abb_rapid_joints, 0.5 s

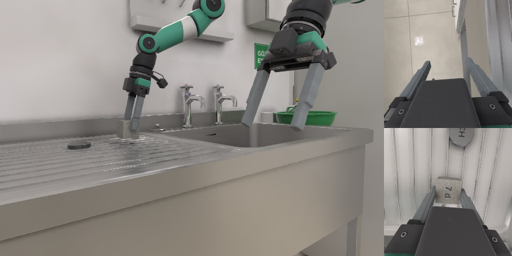R joints 17 12 54 3 -51 -18, 347 -293 331, 26 -3 -97, -2 -100 3, 50. L joints 0 -7 81 0 -45 0, 330 200 367, 48 0 -88, 0 -100 0, 80. Torso joints 603. Base. Camera 664 456 400, -58 -80 -10, -81 59 -2
T_ROB_R: MoveAbsJ [16.8,12.0,53.6,3.3,-50.7,-17.6], vmax, fine, tool0;
T_ROB_R: g_MoveTo 49.6;
T_ROB_L: MoveAbsJ [0.0,-7.0,81.0,0.0,-45.4,0.0], vmax, fine, tool0;
T_ROB_L: g_MoveTo 80.0;
Set_torso [603.4];
Set_base [0.0,0.0,0.0];

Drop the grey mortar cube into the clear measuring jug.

T_ROB_R: MoveAbsJ [11.2,-14.7,91.6,6.7,-53.8,-35.0], vmax, fine, tool0;
T_ROB_R: g_MoveTo 39.6;
T_ROB_L: MoveAbsJ [0.0,-7.0,81.0,0.0,-45.3,0.0], vmax, fine, tool0;
Set_base [-0.1,0.0,0.0];
